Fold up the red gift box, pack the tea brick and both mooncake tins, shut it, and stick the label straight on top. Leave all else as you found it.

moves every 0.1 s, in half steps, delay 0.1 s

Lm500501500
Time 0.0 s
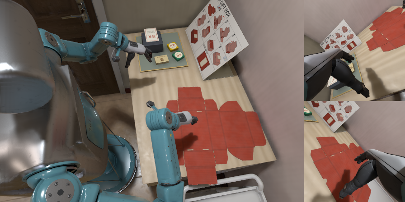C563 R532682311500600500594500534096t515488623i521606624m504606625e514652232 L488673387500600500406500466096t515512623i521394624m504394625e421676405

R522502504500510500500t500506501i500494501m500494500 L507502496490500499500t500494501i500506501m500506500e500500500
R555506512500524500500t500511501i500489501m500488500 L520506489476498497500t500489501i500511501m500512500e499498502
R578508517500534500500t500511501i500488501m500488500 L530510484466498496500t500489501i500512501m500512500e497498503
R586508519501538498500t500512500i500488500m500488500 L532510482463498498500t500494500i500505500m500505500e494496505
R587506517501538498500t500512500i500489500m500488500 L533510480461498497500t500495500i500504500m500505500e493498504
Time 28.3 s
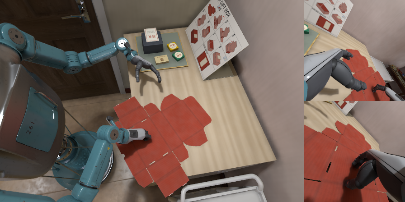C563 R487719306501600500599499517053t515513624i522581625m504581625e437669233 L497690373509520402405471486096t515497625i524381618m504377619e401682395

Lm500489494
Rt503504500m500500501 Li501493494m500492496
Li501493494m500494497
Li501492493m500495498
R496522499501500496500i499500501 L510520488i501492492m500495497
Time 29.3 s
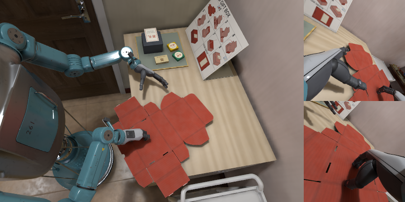C563 R486718306515599502598485516053t515512625i521580626m504580626e435670230 L501701367508520402405471486096t515498625i527357597m504352607e405683390

R492526498505500468500t504505500 L502540499t500499500m500496497
R494526498503500474500 L502522499m500497497
R499526498503500482500 L504508501
R502524499m501501500
Rt504504499m501500500
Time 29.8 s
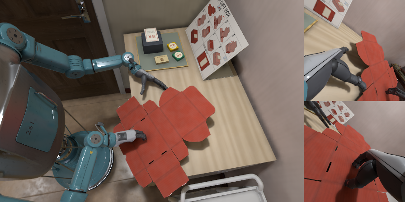C563 R485718306539592507591460516052t515514625i521581626m504581626e428675228 L501710366508520402405471486096t515497624i527357597m504347602e406683388

hold
Ri501499500
hold
Ri501499499
Rt504503501
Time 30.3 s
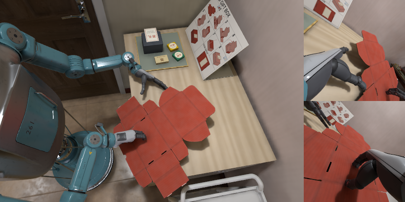C563 R485718306540591507590460515053t515514624i521581626m504581625e428675227 L501710367509520402405471486096t515497624i527357597m504347602e406683388

Rm500499501 L503504503
Rm500498501
Rt505503501
hold
Ri499500501
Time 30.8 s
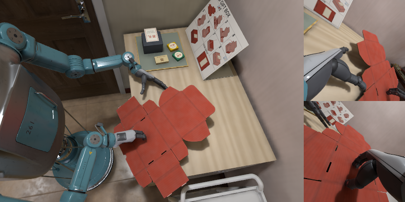C563 R485718306540591507590460515052t515513624i522580625m504581625e428675227 L501710367509520402405471486096t515497624i527357597m504347602e406683389

L507502498
L516502482
Rt505503500m500498501 L525502464
L532502453
Ri500501500 L533500451e520492489
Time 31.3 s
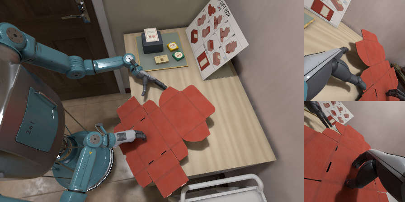C563 R485718306540591507590460516052t515514625i521580626m504581625e428675227 L503710363508520402405471486096t515497624i527357597m504347602e408683387

L531500453e517492490
L528496454502500499500e517496486
R504524499500502500500t506503500 L527492452e515498486
R506524500499502502500i500500499m500498500 L525488449501502498500e513496491
R509524498497502512500 L525486451501502496500e514494487
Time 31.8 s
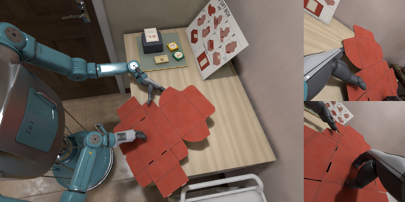C563 R485718306540591507590459516052t515513624i521580626m504581626e428675228 L510709350508521403405471486096t515497624i527357597m504347602e413681383

R511524499495502524500 L519486449501504496500
R512524501494500534500 L505486468502516492500
R512524501493500538500m501499501e529480515 L487486488501530488500
R510524501493500538500t502504500i501500501 L478484504500536485500i500501501
R508524500494500536500t501504500 L476484510500536485500
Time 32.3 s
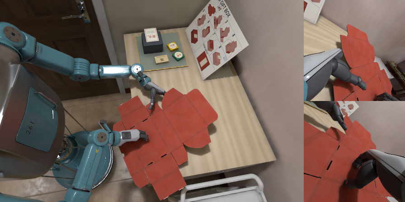C563 R486718306521598503596478516052t518513624i521580625m503579625e433672229 L511705342500522402403477495096t515497624i527357597m504347602e417679382

R504524501494500534500i501501501m501500502 L476482510500536485500i501501501
R502524501494500527500t500505500m501501502 L474484505500536485500i502500501
R498524499497500518500 L469486499500536485500i503500500
Rt499505500m502502501 L464488496502534486500i504500500
Ri501503501 L456492487503530488500i503500500
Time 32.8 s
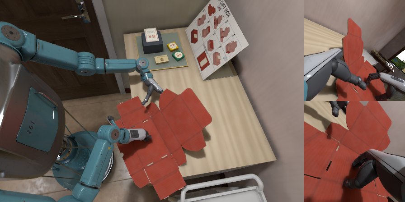C563 R487719306500600500599500516049t518514625i521579625m504578625e438668233 L503700344472523407404490526096t515497624i527355595m504347602e425672385

Rt498501500 L448496477504526493500i501496494
Rt497501500m501503502 L444500469504520499500i497496494
Rt497500500i500504501 L445502467505512504500i494496494
Rm500504501 L445508467507508504500i492496494
Rt497499500i501504500 L447514468507506504500i493496494
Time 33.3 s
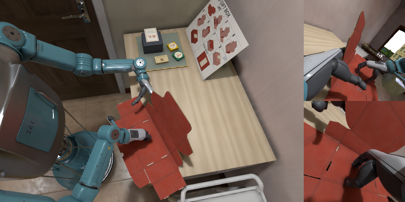C563 R487719306500600501599500515048t517516624i521579626m505579625e438668233 L490698339457528414410495543096t515497624i528353592m504347602e419676385

Rt498498500m500504501 L449524468506506500500i496497495
Rt498497500i501504500m500504501 L453536469508506494500i500501501m500501502
Ri501504500 L460546474510506488500i505504507m497505506
Rt498496500 L466548480508506486500i505506509m494509510
Rm500505501 L481536488i503506509m491510512
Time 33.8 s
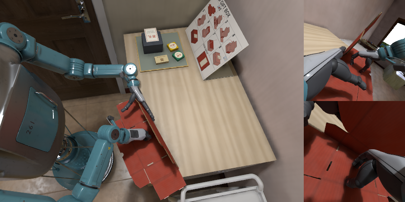C563 R487719306500600501599500516049t515516624i521581625m504579625e438668233 L477704332456536418412497547096t515497624i524350588m508343598e407684385

Rt498495500m500505502 L495518496m489511511
Rt498495500 L513496506499498510500m489509508
Rt498494500i501502501 L527482514497498516500i500500499m489501500
Rt499495500 L537482523498498514500m491496494
L544488527500498508500i501498497m498495494
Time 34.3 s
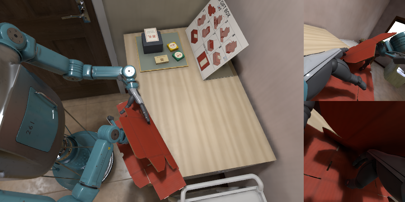C563 R487719306500600501599500516052t514514624i521581625m504580625e438668233 L477705332455536418412498548096t515497625i527356597m499353609e407684384

Rt501500500i501501500 L548500529i501496495m507496494
Rt501501500m499506502 L550508529m509496496
Rt502502500 L546514528499496504500i499496495m507498499
L545518526498492506500i499496494m502500501
Rt502503500 L543522523500486508500i499496494
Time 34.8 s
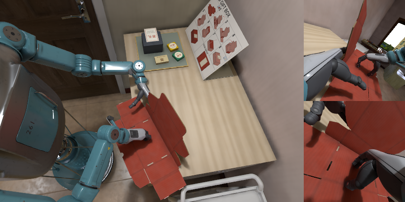C563 R487719306500600501599500516055t514511624i521581625m504580625e438668233 L488705339455534418412495547096t515497624i527353593m504345599e420676385

Rm500506502 L538524526501480511500i500499499
Ri501500500 L508514536500476513500i500502503
Rm500507502 L476502547501474511500i500504506
R497514497i501499500 L455494555503472511500i500504505
R497504497496500505500i501499501 L450490558503470511500
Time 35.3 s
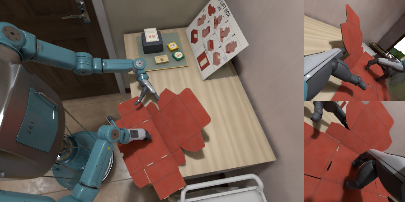C563 R487719306500600501599500516053t515513624i521582625m504580625e438668233 L493708347467530411406487530096t515497624i527353592m504346601e418677388

R497492497i500498501 L449490560502468513500i500502502
R499482498499500502500 L448488558500468513500i500501502e400520537
R501470498m500501500 L461488541500478508500
R500464500501500498500i499500499m500496499 L482494518
R500474500m500495498 Li500500499
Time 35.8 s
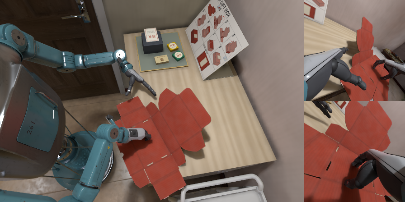C563 R486715306499600500599501516055t515514624i522580626m504586627e439667232 L481705361488530405403477505096t515497625i526356596m504346601e392684397

R502488501m500496499 Li501499498
Li500500499
R500500500m500499500 Li500500501
Li500501501
hold
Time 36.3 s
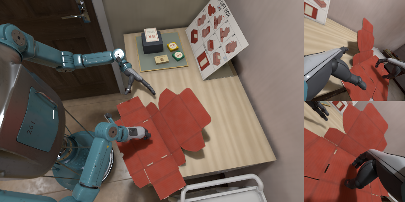C563 R486711306500600500599500516052t515514624i521580625m504581625e439666232 L481705362489530405403476504096t515497625i527356596m504346601e392684398

hold
L498500499
L496500499
hold
hold
hold
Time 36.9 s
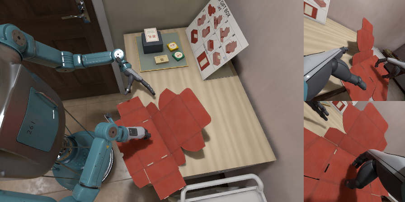C563 R486712306500600500599500516052t515514624i521580625m504581625e439666232 L481705362488530405403476504096t515497625i527357597m504346601e391684398

R489500482505492489500 L461486491502500499500t499489500i497525520m500539524
R478500462509486476500e471504427 L426472481505502497500t500495500i494558528m500564525
R470500454511484470500e461504413 L436472471514506489500t501501500i495548524m500555517
R470500454511484470500e455502418 L472482469520510483500t500507501i497525510m500523503
R473502457513484470500e448500420 L501494469525514478500t498508500m500504499
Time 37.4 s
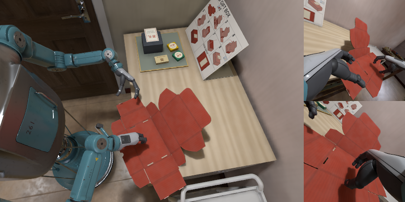C563 R482711299516598506595483524052t515514624i521580625m504581625e434667221 L470700358488537408402481505073t516493625i521406624m504405626e381685399

R474502455513484470500 L513498470528514477500t496507499
R472500454511484470500t500499500 L515498469528514477500t498505498
R472502454511486470500 L515500469527514479500t502504499
R474502455513486470500 L515500469528514477500
R474502455513484468500 L515500471528514477500
